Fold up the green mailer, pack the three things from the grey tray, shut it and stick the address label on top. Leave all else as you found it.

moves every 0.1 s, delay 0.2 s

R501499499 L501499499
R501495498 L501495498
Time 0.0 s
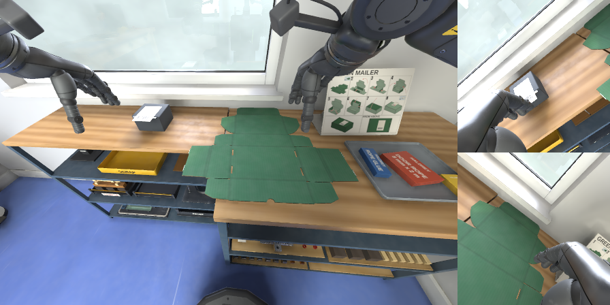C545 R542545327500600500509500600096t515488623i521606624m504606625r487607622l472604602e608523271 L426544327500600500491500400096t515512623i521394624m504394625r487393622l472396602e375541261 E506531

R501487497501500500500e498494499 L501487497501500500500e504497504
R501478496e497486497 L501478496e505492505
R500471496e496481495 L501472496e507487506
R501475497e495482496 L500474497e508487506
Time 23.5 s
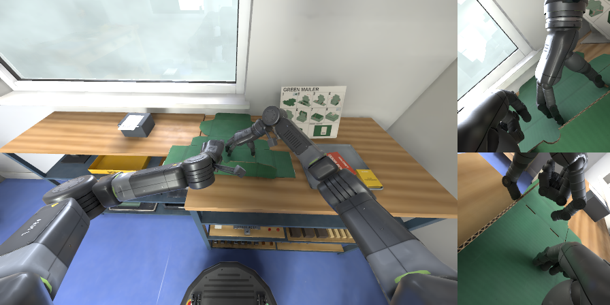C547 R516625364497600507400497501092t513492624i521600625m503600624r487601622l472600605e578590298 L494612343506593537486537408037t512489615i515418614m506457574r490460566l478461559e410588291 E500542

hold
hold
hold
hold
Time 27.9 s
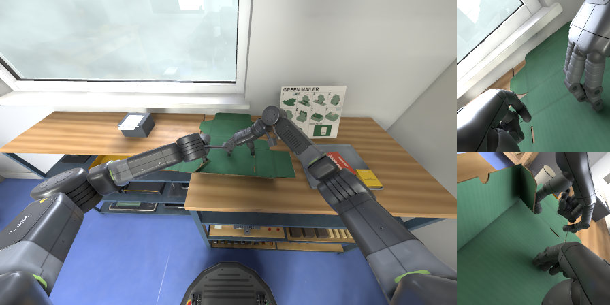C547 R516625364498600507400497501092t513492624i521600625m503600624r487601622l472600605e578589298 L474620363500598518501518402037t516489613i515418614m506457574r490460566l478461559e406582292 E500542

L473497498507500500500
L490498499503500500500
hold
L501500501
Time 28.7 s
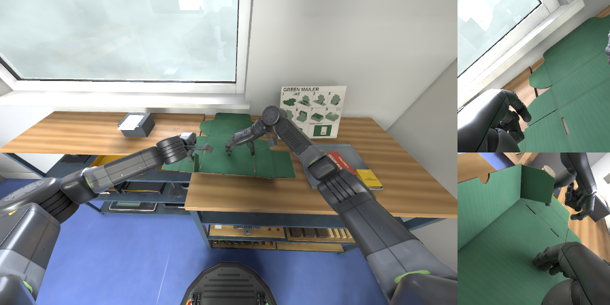C547 R516625364498600507400497501092t513492624i521600625m503600624r487601622l472600605e578589298 L465620364500597526501526403037t515489613i515418614m506457574r490460566l478461559e398582285 E500542

L497500515499518500500
L498499515499518500500e492486500
L498499515499518500500
L498499515499518501500
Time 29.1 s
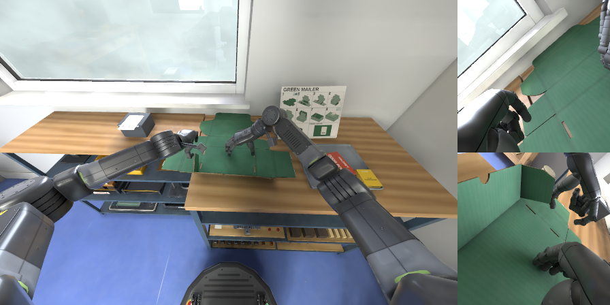C547 R516625364498600507400497501092t513492624i521600625m503600624r487601622l472600605e578589298 L464620369504597524479525405037t515489613i515418614m506457574r490460566l478461559e395578285 E500542

L498500515499518500500
L498499515499518500500
L498499515499518500500
L498499515499518501500
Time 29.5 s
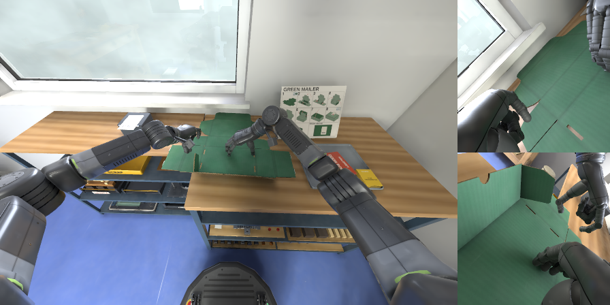C547 R516625364498600507400497501092t513492624i521600625m503600624r487601622l472600605e578589298 L463620375510597521456523413037t515489613i515418614m506457574r490460566l478461559e395573287 E500542

L498499516499518501500
L498499516499518501500
L499499515499518500500
L499499515499518500500
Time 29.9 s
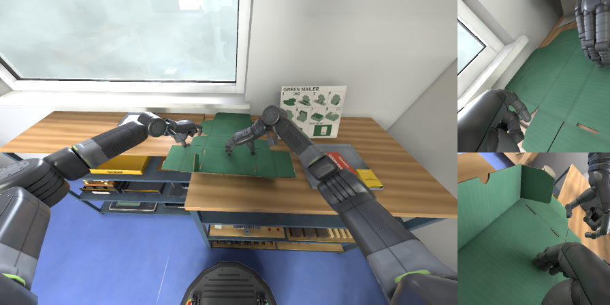C547 R516625364498600507400497501092t513492624i521600625m503600624r487601622l472600605e578589298 L462620381513598516435521427037t515489613i515418614m506457574r490460566l478461559e399571291 E500542

L499500515499518501500
L499501515500518501500
L499506514500517501500
L499512512500515501500
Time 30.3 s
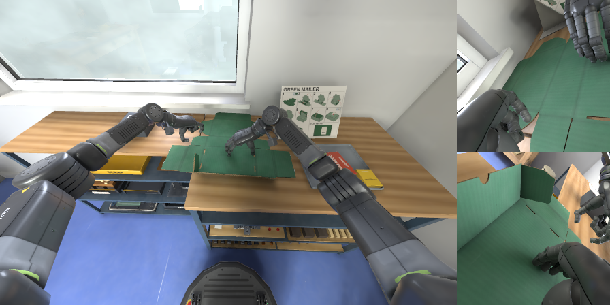C547 R516625364498600507400497501092t513492624i521600625m503600624r487601622l472600605e578589298 L462620387516598511419520445037t515489613i515418614m506457574r490460566l478461559e410573298 E500542

L500510506500509500500
L500504502500503500500
hold
L500499500500500501500
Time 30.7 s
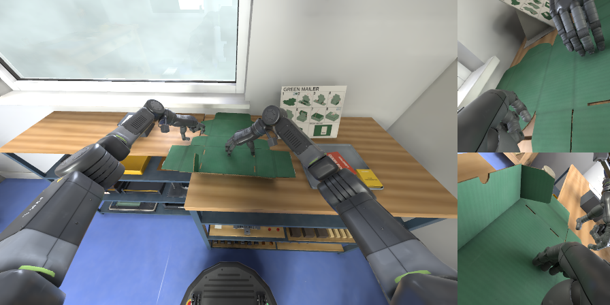C547 R516625364498600506400498501092t513492624i521600625m503600624r487601622l472600605e578589298 L461623390518598508412520457037t515489613i515418614m506457574r490460566l478461559e423572303 E500542

hold
L501503500
L501510500
L504511500
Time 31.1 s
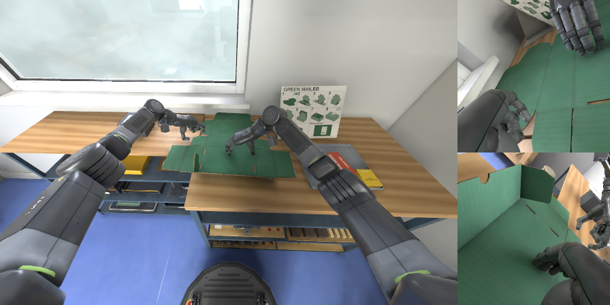C547 R516625364498600506400497501092t513492624i521600625m503600624r487601622l472600605e578589298 L462624390517598508412519457037t515489613i515418614m506457574r490460566l478461559e423572303 E500542

L510506500
L511500499
L506496499
L500494500
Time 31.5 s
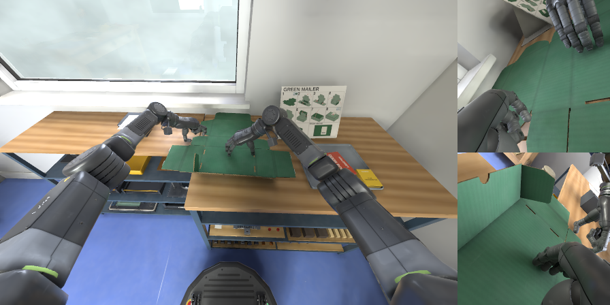C547 R516625364498600507400498501092t513492624i521600625m503600624r487601622l472600605e578589298 L464626390517598508412519457037t514489613i515418614m506457574r490460566l478461559e425573304 E500542

L493494501t503499499
L491499501
L494506500
L502508499t499500500
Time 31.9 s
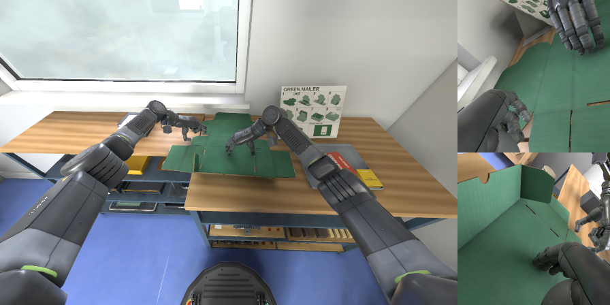C547 R516625364498600506400497501092t513492624i521600625m503600624r487601622l472600605e578589298 L462625390517598508412519457037t515489612i515418614m506457574r490460566l478461559e425573303 E500542

L509504499
L510501498501500498500
L506499498503500494500e492505496
L501497498505500488500t502500501e487509493
